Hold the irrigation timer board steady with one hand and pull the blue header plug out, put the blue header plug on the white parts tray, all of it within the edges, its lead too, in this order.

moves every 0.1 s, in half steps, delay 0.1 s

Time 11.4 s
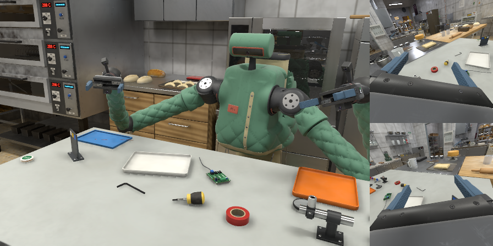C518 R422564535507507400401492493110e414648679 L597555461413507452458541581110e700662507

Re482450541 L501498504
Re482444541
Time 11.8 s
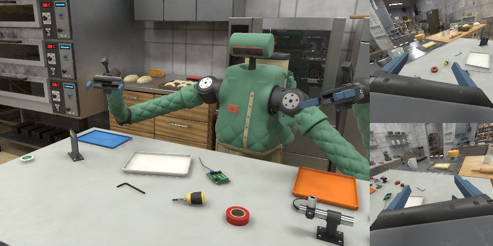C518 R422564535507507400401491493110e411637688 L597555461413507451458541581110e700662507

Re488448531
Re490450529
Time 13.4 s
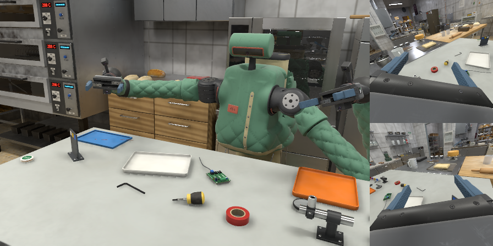C518 R421564535507507400401492493110e406597710 L596555461413507451458541581110e700662507

Re498476502
Re498474498
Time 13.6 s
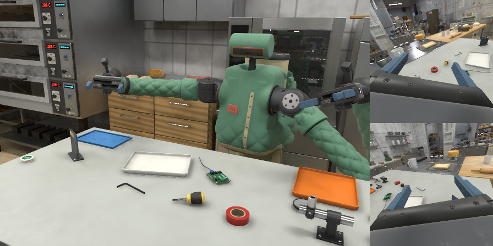C518 R421564535507507400401492493110e407594711 L596555461413507451458541581110e700662507

Re500470500 Le496500503
Re500474502
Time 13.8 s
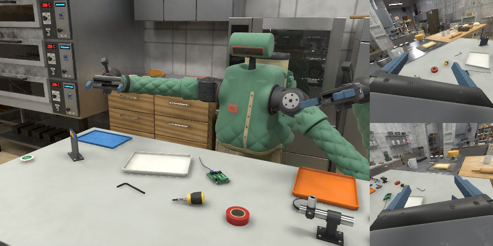C518 R421564535507507400401491493110e407591712 L596555461413507451458541581110e700662507

Re500476502
Re500472502
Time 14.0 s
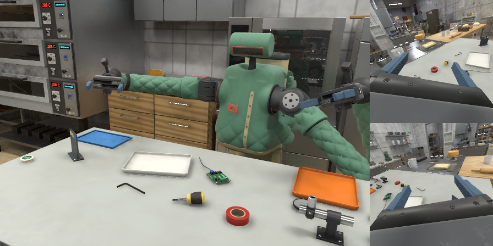C518 R421564535507507400401492493110e407587713 L596555461413507451458541581110e699662507

hold
hold
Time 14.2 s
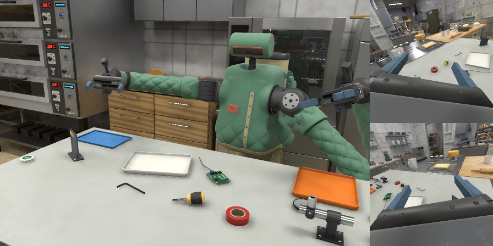C518 R421564535507507400401491493110e407584713 L596555461413507451458541581110e700662507

hold
hold
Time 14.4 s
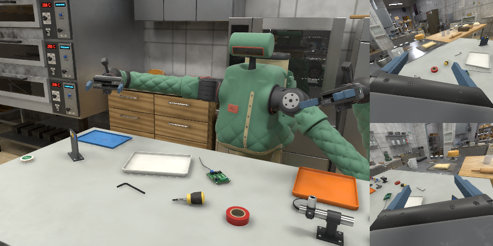C518 R421564535507507400401491493110e407584713 L597555461413507451458541581110e699662507

Le508494498
Re499496494 Le534480507
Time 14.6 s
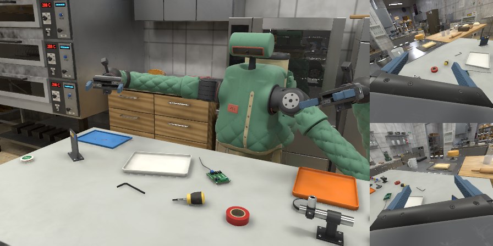C518 R421564535507507400401492493110e407584713 L596555461413507452458541581110e699662507

Le554466515
Le561458520
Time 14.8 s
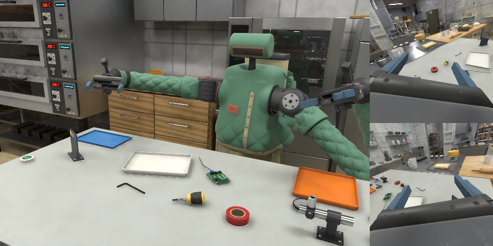C518 R421564535507507400401492493110e407584713 L596555461413507451458541581110e703660508

L503498504e559458520
Le557456519
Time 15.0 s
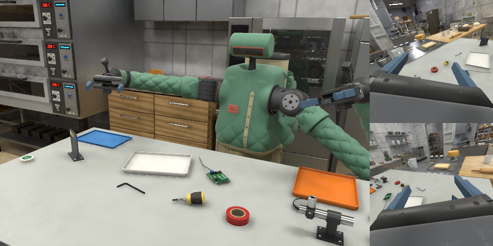C518 R421564535507507400401491493110e407583714 L597555461413507451458541581110e710656510

Le553456520
Le551452520
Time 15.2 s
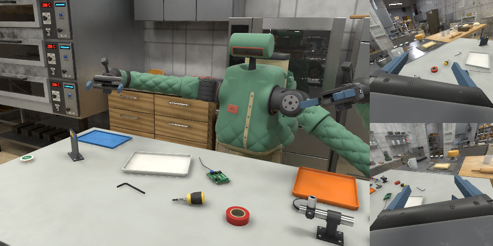C518 R421564535507507400401491493110e407583714 L597555461413507451458541581110e716651512

Le547454519
R501498504 Le544454517
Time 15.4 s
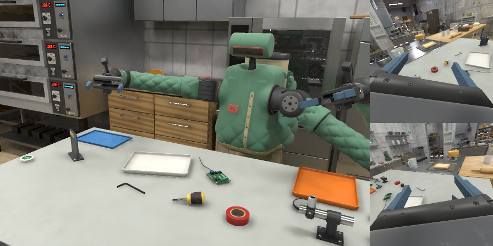C518 R421564535507507400401491493110e407583713 L597555461413507451458541581110e722646515

L500498502e540452516
Le538452517
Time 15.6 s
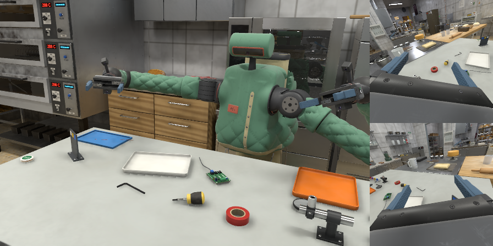C518 R421564535507507400401491493110e407583714 L597555461413507452458541581110e726642517

Le536452515
Le529458512
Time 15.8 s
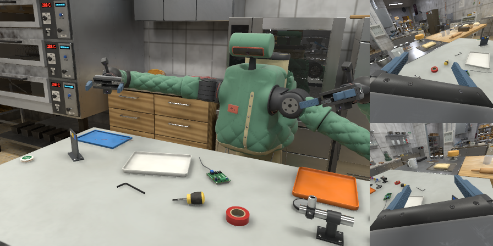C518 R421564535507507400401491493110e407583714 L597555461413507452458541581110e730637519

hold
hold
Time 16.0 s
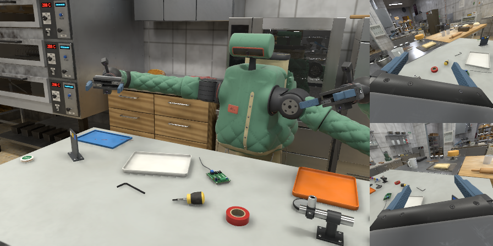C518 R421564535507507400401491493110e407583714 L597555461413507452458541581110e734633521

hold
R512500498502500500492 L492502502500504498497
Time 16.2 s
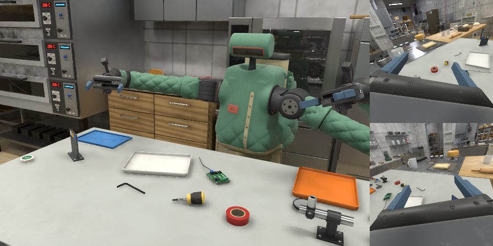C518 R421564535507507400401491493110e407583714 L597555461413507452458541581110e734633521

R525504493504498501484 L484508501501508494493
R544510485509496502500 L471516500502514489500
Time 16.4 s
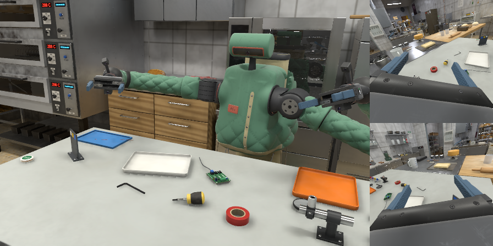C518 R423564535507508401401492492098e407583713 L595556461412508453461542582109e734632521

R563514479513496501492 L457524499501522487497
R578520472517496503500e488486441 L447530499503526483500
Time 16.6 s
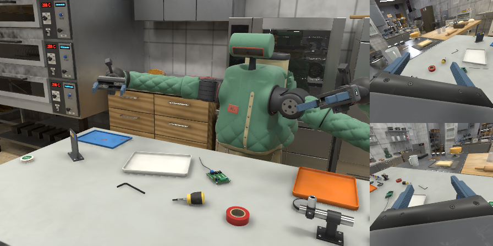C518 R428566532509512401401491490086e407583711 L592558460410512459468543584100e735629519

R585524468517494503492e488482433 L442534498502528481497
R587522468517494503500e488482431 L443536500502530479500
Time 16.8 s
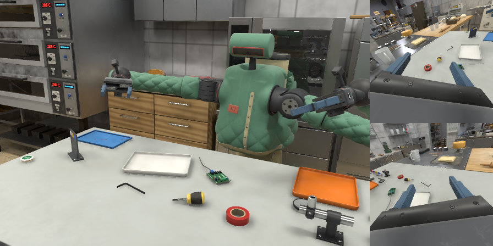C518 R437569529510519402401491488078e405582705 L585562460407519469480544588097e736621517

R582522471517494503492 L445536501502530481497
R574520474517494503500 L452530504503526483500
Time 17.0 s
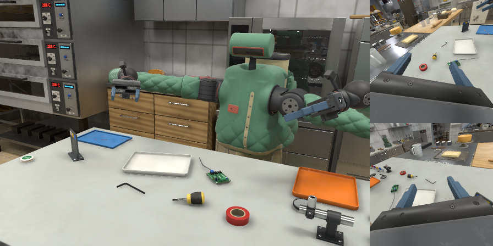C518 R446571525512525404401491485070e404580698 L579567459406527480493544590094e736608515

R565520478515496503500 L460526502503522483500e491314496
R563518479513496501492 L462526502503522485496e474322493
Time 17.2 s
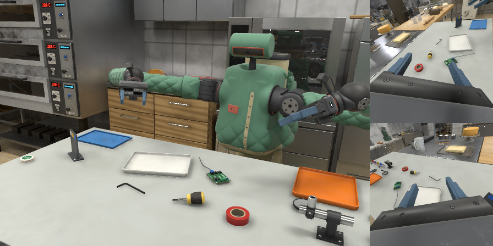C518 R454574521514531406402491483070e403578691 L573570459406533489504543590094e737591514

R569520476515496501500 L456530505503524483500e454338483
R574524473517494503492 L452534504502526481497e435360471
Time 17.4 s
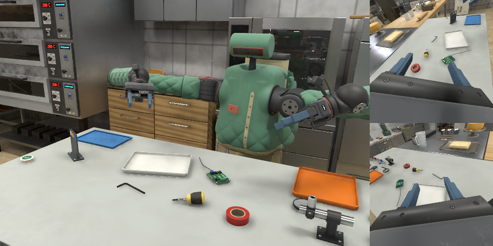C518 R461576519515536408402491481062e403577685 L569574459408538497514541590090e735573513

R577526470517494503500 L450538504502528481500e419380462
R583528469519494502492 L448538505502530481497e407396456
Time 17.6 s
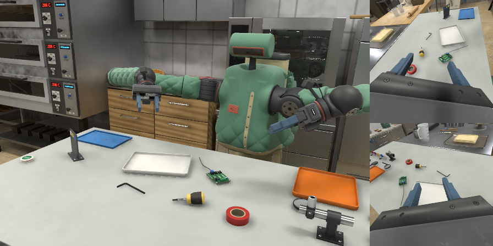C518 R470579515516542411403492478054e403575677 L563578459411545507527539588087e729557511

R585530468519494502500 L448540507502532481500e400420449
R587532468519494504492 L447544509504532479496e395442444
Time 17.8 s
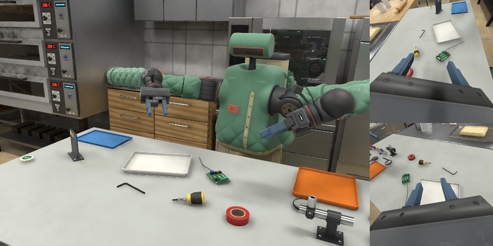C518 R479583511518548414403493476046e403572667 L558583459416551518539536585084e720546507

R587534466519494504500e519476394 L447546511504532479500e390454443
R585534464519494502492e523480395 L449546510502532479497
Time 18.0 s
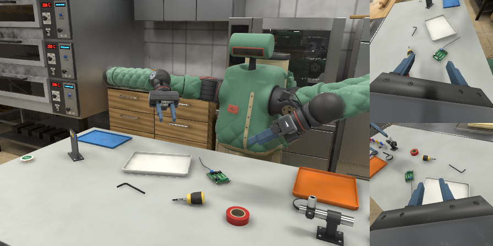C518 R488587507519555419404493473038e405570657 L552588460423557528552531579080e709539502

R583536465519494502500e529482394 L451546512502532479500
R581540467519494502496e532488397 L454548516504530479500
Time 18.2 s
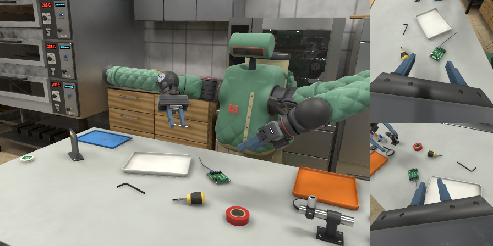C518 R497591502521561423405495470030e407567646 L546594460432563538564525573077e698535497

R581542465519492502500e537494394 L459550517504530479500
R572544465517494503500e537498403 L463548518502530481500
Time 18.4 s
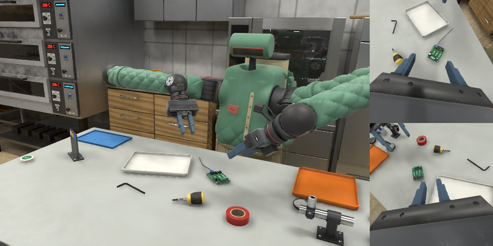C518 R506596498522566428405496468026e410565635 L541600462442567547574519565077e686532492

R566546466517494503500 L468548523502528481500
R557548468517494503500 L475546526502526481500
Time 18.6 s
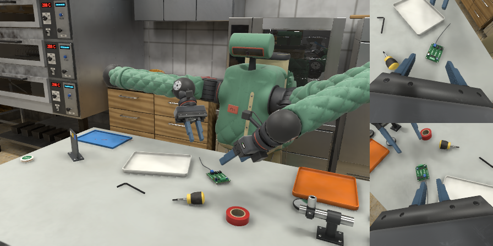C518 R514602494523571434406497465026e414563625 L537606464453570553582512556077e676530488

R543544471515496503500 L481540524501524484500
R530540477511496502500 L486534523501520487500
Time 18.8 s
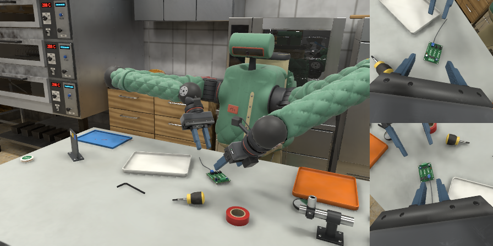C518 R520607490523576439407499463026e418564616 L535611466464573558588506548077e666529486

R519532484506496501500 L493522518500514492500
R510520490504498501500 L497512513501508494500
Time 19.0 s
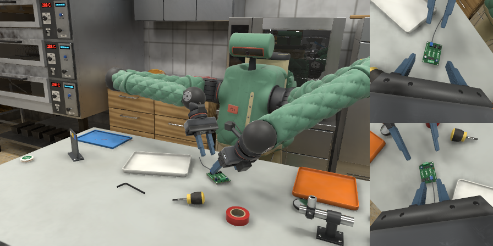C518 R523612487524578442408500462026e421565610 L533615468471574561591502541077e660529484

R505508497 L498504511499504496500
hold
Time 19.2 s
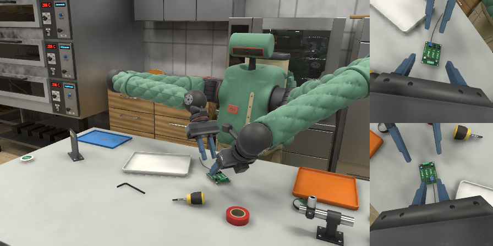C518 R524614486524579443408500461026e422566607 L533616469474574562592500539077e657529484

L500498502500500500500
hold
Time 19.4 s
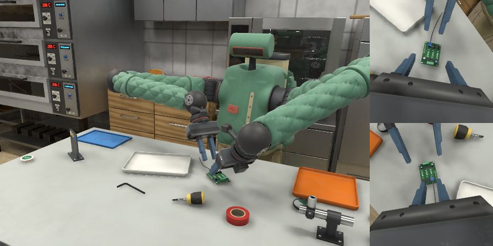C518 R524614486524579443408500461026e422566607 L533616470474575561592500539077e656528484

L500498502
hold
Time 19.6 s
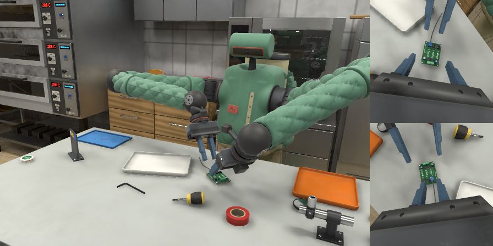C518 R524614486524579443408500461026e422566607 L533616469474574562592500539077e656529484

hold
R499494506 L499494506
Re503502495
